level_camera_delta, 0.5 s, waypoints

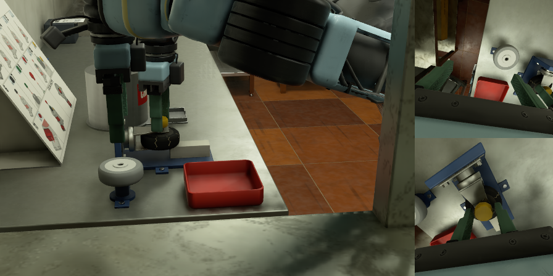R -93 369 1044, -1 100 0, 18 0 98, 41. L -135 291 825, 1 100 -1, -10 1 100, 110. Camera 451, 0 36 93, 100 1 0

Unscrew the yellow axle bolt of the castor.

R500499500499629500500 L500500500
